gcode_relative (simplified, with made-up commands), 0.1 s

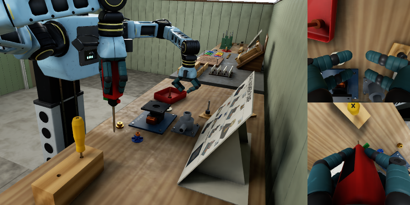R 379 -269 1122, -1 3 -100, -71 71 2, 17, tips 19 -16 129, 19 17 130, -19 18 130, -19 -17 130. L 430 277 937, -1 0 -100, 100 0 -1, 19, tips 19 18 109, 19 -18 109, -19 -18 109, -19 18 109. Base. Camera 709 -751 1326, -37 84 -39, 91 41 5

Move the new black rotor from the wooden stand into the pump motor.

T1 G91 G1 X0.0 Y0.0 Z0.0 A0.0 B0.0 C0.0 S1.9
T2 G91 G1 X21.0 Y-7.7 Z1.9 A0.0 B0.0 C0.0 S19.9
